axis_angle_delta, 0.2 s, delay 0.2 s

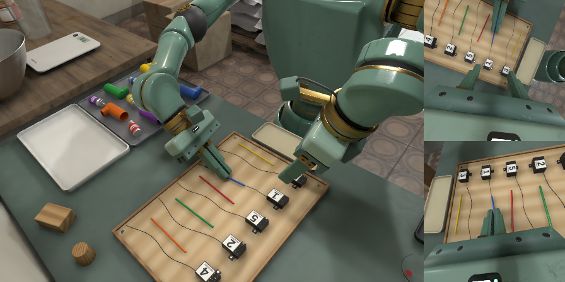R 644 107 25, -10 71 -70, 99 15 0, 3. L 605 242 118, 7 -41 -91, -99 -17 0, 60. Camera 919 392 506, -47 -53 -70, -69 72 -8

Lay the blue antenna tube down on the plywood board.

right position: 0.0 0.1 -0.1; rotation: -1.00 -0.01 0.06 0.1; gripper: 1.8
left position: 0.0 0.0 0.0; rotation: -0.73 -0.34 -0.59 0.1
